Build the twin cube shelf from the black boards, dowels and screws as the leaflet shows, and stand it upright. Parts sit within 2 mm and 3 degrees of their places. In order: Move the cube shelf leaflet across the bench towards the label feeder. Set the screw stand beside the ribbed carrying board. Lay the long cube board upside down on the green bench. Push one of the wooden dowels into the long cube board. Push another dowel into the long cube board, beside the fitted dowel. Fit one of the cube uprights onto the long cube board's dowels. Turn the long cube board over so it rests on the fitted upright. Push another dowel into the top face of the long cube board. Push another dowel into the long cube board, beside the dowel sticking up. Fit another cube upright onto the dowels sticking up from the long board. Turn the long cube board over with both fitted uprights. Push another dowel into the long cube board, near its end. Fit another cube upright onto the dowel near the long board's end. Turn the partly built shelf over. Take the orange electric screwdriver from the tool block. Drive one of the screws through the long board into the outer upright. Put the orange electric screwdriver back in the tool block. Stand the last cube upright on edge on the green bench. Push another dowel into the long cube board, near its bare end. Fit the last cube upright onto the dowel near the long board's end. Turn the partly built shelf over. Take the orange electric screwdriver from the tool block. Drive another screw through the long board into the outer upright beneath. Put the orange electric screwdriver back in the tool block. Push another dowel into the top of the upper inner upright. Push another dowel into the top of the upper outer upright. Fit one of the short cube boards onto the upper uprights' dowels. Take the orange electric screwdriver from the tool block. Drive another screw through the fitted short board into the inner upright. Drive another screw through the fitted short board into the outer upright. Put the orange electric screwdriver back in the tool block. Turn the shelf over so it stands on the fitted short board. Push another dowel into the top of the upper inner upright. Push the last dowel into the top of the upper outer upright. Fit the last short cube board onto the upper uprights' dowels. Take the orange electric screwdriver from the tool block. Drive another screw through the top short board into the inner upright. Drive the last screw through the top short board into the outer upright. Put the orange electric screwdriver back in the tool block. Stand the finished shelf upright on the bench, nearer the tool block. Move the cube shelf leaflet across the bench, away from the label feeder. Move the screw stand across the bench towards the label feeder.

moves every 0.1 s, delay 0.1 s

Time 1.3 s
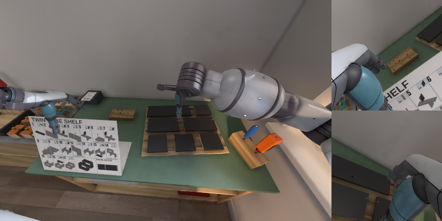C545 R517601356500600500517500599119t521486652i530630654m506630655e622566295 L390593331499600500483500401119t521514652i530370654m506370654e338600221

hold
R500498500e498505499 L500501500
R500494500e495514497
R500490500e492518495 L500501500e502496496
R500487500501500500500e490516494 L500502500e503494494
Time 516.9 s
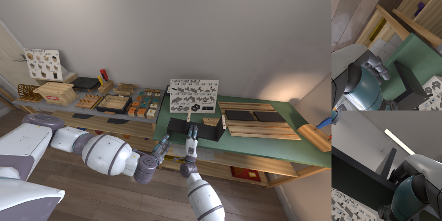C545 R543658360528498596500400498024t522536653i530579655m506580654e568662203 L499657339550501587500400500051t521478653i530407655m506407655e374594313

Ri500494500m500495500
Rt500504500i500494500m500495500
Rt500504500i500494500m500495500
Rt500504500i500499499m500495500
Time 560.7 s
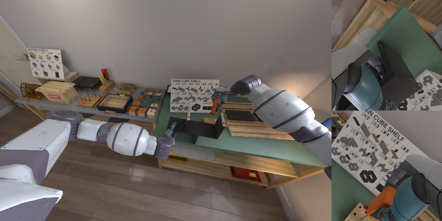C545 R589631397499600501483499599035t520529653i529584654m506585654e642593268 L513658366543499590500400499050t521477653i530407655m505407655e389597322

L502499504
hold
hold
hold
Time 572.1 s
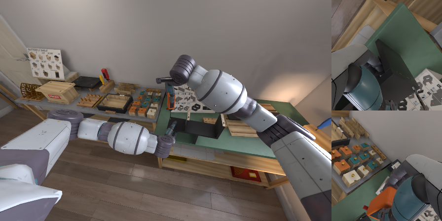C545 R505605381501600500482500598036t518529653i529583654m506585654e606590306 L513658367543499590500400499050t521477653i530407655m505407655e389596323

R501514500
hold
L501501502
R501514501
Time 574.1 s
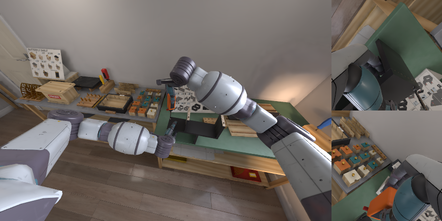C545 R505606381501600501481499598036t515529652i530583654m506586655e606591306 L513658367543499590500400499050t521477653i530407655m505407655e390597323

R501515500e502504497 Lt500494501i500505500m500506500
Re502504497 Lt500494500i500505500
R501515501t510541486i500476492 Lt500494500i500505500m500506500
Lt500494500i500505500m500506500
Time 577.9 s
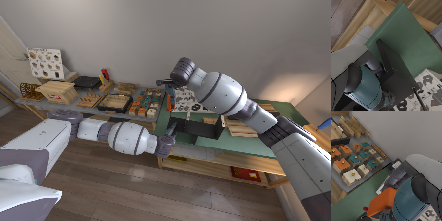C545 R505606381501600500482500598036t516527653i531581654m506585654e607591305 L513658367543499590500400499010t521460654i529430655m506429655e389596322

R500490500t505543485m500486495
R500487500
R500485499 L500501499
R500481499t505542486e499488505
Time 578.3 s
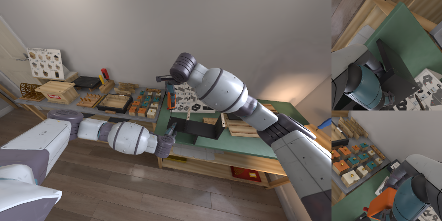C545 R505602381501600500483500598036t514528652i531581654m506586655e606589306 L513658367543499590500400499010t521460654i529429655m506429655e389596323

R500480500e499487506
R500486500e499491504
Re499498502
Rt505541486
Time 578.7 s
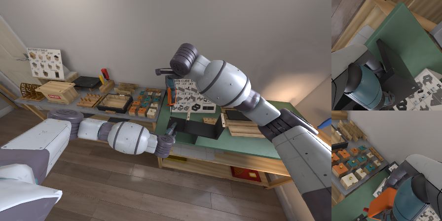C545 R505596381501600500483500598036t513528652i531581654m506586655e606585308 L513658367543499590500400499010t521459654i529429655m506429655e390596323

R500500500
hold
hold
L500501498
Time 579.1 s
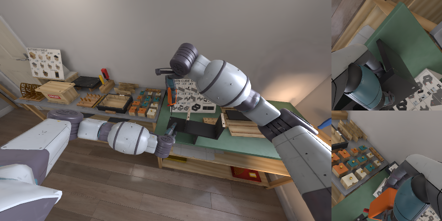C545 R505595381501600500483500598035t511528652i531581654m506587655e606585308 L513658367543499590500400499010t521459654i529429655m506429655e389596323

R500502500 L500501497
Rt506541487m500483495
hold
hold
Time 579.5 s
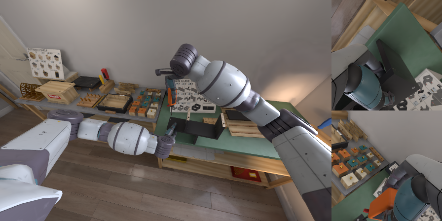C545 R505596381501600500483500598035t510529652i531581654m506587655e606585308 L513658367543499590500400499010t521459654i529429655m506429655e389596322

R500492499
R499482499
R499466500
R500455500t506540487
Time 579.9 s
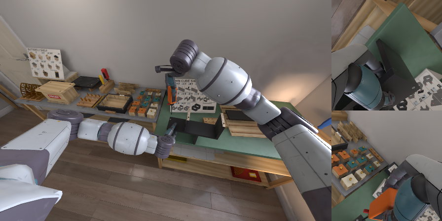C545 R505591381501600500483500598035t509529652i531581654m506588655e605583309 L513658367543499590500400499010t521460654i529429655m506429655e389597322

R500448500e495469513
R500449500e494468512
R500459500e494475510
R500472500e496484507
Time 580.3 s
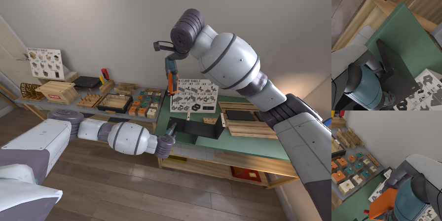C545 R505571381501600500483500598035t507529651i530580654m506588655e603573314 L513659367543499590500400499010t521460654i529429655m506429655e390597323

R500487500
hold
hold
hold
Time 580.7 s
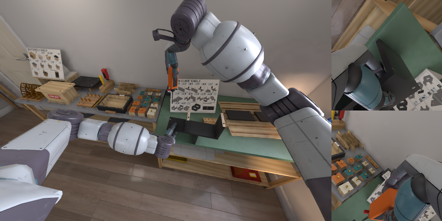C545 R505566381501600500483500598035t507529651i530580654m506588655e602568316 L513658367543499590500400499010t521460654i529430655m506430655e389597322

hold
B500499500
L499501500
L498501500 B500497500
L496501500 B500496500
L495501500 B500495500
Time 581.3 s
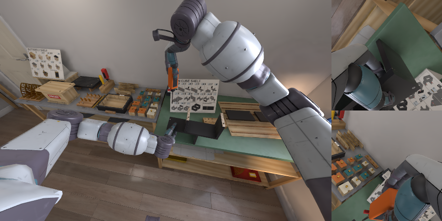C545 R505566381501600500483500598035t507529651i530580654m506588655e602568316 L513658367543499590500400499010t521460654i529430655m506430655e389596322

L495501500 B500495500
L494501501 B500494500
Rm500481493 L492501501 B500493500
L491501501 B500492500
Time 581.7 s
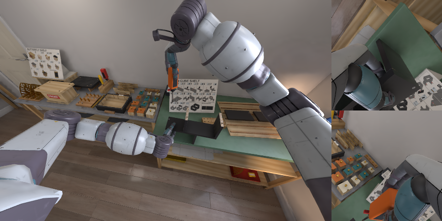C545 R505566381501600500483500598035t507529651i530580654m506588655e602568316 L510658367543499590500400499010t521460654i529430655m506430655e387596321

L491501501 B501491500
L490501501 B501490500
L488501501 B500489500
L488501502 B500488500
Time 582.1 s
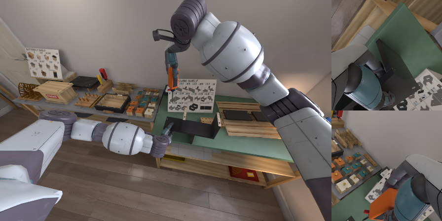C545 R505566381501600500483500598035t507529651i530580654m507588655e602568316 L507658368543499590500400499010t521460654i529430655m506430655e384595320

L487501502 B500487500
L486501502 B500487500
R501499500 L486501502 B500486500
L485501502 B501486500
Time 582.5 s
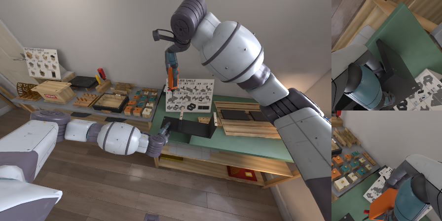C545 R505566381501600500483500598035t507529651i530580654m507588655e602568316 L502658368543499590500400499010t521460654i529430655m506430655e379593318

L484501502 B501485500
L483501502e487491494 B500485500
L483501503 B500484500
L482501503t502483495i500509497m500506498 B500483500
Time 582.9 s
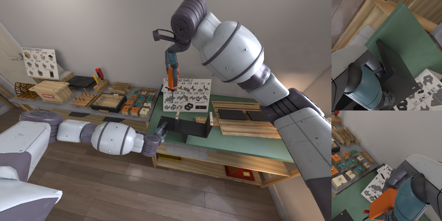C545 R505566381501600500483500598035t507529651i530580654m507588655e602568316 L496658369543499590500400499010t521460654i529430654m506430655e374590315

L481501502 B500483500
L481501503 B500483500
L481501503 B501482500
L480501502 B501482500
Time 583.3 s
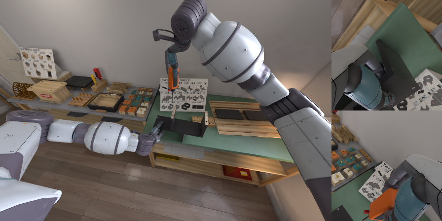C545 R505566381501600500483500598035t507529651i530580654m507588655e602568316 L489658370543499590500400499010t521460654i530430655m505430655e368587312

L481501503 B501482500
L480501503 B500482499
L480501503 B500481499
L480501503 B500481500
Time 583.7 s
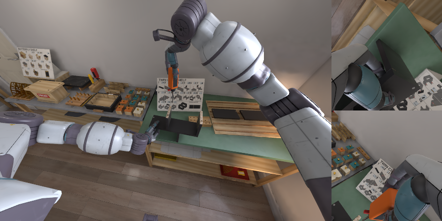C545 R505566381501600500483500598035t507529651i530580654m507588655e602568316 L481658371543499590500400499010t521460654i530430655m505430655e362584308

L481501503 B501482500
L481501503 B501482500
L481501503 B500482500
L481501503 B500482500
